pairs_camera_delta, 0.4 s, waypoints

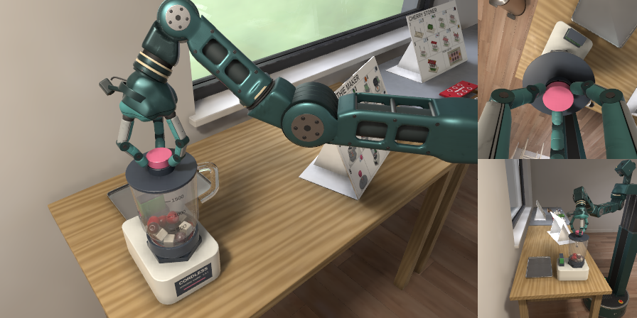R -151 -8 700, 1 82 57, 83 -33 46, 45, tips 0 -29 152, 27 16 152, -27 16 152. Base. Camera 742, -2 -81 -59

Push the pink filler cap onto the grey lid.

position x=+0 y=-1 z=-1 rotation rx=-0.1 ry=+0.0 rz=+0.0 grip=+12 thumb thumb_x=+0 thumb_y=-9 thumb_z=+0 index index_x=+7 index_y=+4 index_z=+0 middle middle_x=-6 middle_y=+3 middle_z=+0 | base forward=+0 left=+0 turn_left=+0.0
